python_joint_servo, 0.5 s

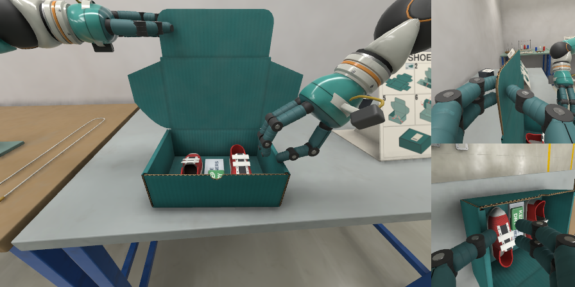R joints 59 60 -55 103 98 -61 -44, 442 -112 893, 0 57 -82, -1 82 57, 22, tips 0 -17 143, 12 23 146, -12 22 147. L joints 51 48 -28 80 139 -50 8, 581 100 1091, 27 -96 -1, -95 -26 -14, 7, tips 0 12 146, 12 -12 147, -12 -13 147. Torso joints 483. Base. Head 0 32. Camera 197 0 1061, 85 0 -52, 0 -100 0
right.servo_j([1.032, 1.039, -0.966, 1.802, 1.710, -1.073, -0.774])
right.gripper.move(0.022)
right.move_thumb(0.000, -0.017, 0.143)
right.move_index(0.012, 0.023, 0.146)
right.move_middle(-0.012, 0.022, 0.147)
left.servo_j([0.896, 0.833, -0.491, 1.400, 2.418, -0.868, 0.139])
left.gripper.move(0.007)
left.move_thumb(0.000, 0.012, 0.146)
left.move_index(0.012, -0.012, 0.147)
left.move_middle(-0.012, -0.013, 0.147)
torso.move(0.483)
base.move(0.000, 0.000, 0.000)
head.move(0.000, 0.551)

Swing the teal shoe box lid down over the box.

right.servo_j([1.027, 1.033, -0.969, 1.797, 1.706, -1.066, -0.779])
right.gripper.move(0.041)
right.move_thumb(0.000, -0.036, 0.148)
right.move_index(0.012, 0.024, 0.147)
left.servo_j([0.877, 0.828, -0.460, 1.427, 2.388, -0.868, 0.050])
left.gripper.move(0.000)
left.move_thumb(0.000, 0.002, 0.142)
left.move_index(0.012, -0.003, 0.144)
left.move_middle(-0.012, -0.003, 0.144)
